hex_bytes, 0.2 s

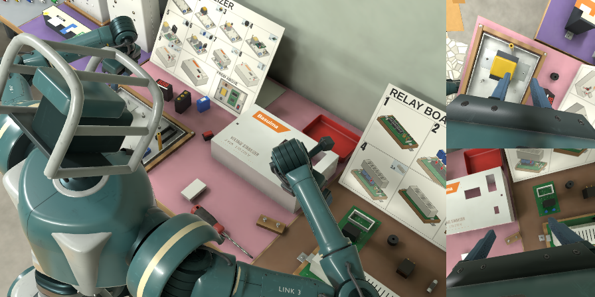R 191 1042 774, 28 91 31, 75 0 -66, 110. L -297 1098 1200, -19 97 15, 55 -2 83, 42. Base. Camera 1214, 0 76 65, 100 0 0

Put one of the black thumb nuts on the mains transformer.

8008008008008008000008239D882083470C6959E5800800800
